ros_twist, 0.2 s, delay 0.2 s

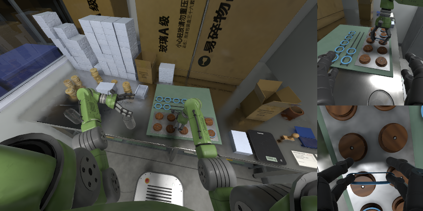R 494 -84 822, 7 17 -98, 98 -20 4, 59, tips 19 -38 146, 18 38 147, -18 40 146, -18 -39 146. L 504 240 978, 15 -90 -40, -99 -17 -1, 126, tips 19 73 146, 18 -73 147, -18 -73 147, -18 73 147. Base. Camera 107 11 1516, 61 8 -79, 13 -99 0

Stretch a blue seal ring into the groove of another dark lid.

right_twist: {linear: {x: -0.004, y: 0.000, z: -0.002}, angular: {x: -0.03, y: 0.03, z: 0.02}}
right_gripper: {position: 0.059}
right_thumb: {thumb_x: 0.000, thumb_y: 0.000, thumb_z: 0.000}
right_index: {index_x: 0.000, index_y: 0.000, index_z: 0.000}
right_middle: {middle_x: 0.000, middle_y: 0.000, middle_z: 0.000}
right_ring: {ring_x: 0.000, ring_y: 0.000, ring_z: 0.005}
left_twist: {linear: {x: -0.001, y: 0.002, z: 0.000}, angular: {x: 0.00, y: 0.00, z: 0.00}}
left_gripper: {position: 0.126}
left_thumb: {thumb_x: 0.000, thumb_y: 0.000, thumb_z: 0.000}
left_index: {index_x: 0.000, index_y: 0.000, index_z: 0.000}
left_middle: {middle_x: 0.000, middle_y: 0.000, middle_z: 0.000}
left_ring: {ring_x: 0.000, ring_y: 0.000, ring_z: 0.000}
cmd_vel: {linear: {x: 0.000, y: 0.000}, angular: {z: 0.00}}
